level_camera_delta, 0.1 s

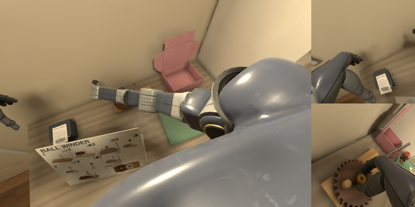R -216 728 428, -2 100 1, 72 1 69, 22, tips 14 28 124, 24 64 125, 6 65 125, -10 43 56, -22 42 51. L -499 405 175, 0 100 0, 55 0 -84, 96, tips 15 12 123, 21 -106 124, 4 -106 125, -13 -107 122, -28 -104 102. Base. Head -33 62. Camera 795, 0 88 47, 100 0 0

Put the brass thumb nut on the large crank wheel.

R501501499502489512501t500498500i500502500m500501500r500500500l501500501 L500500500500500500500 B500500500
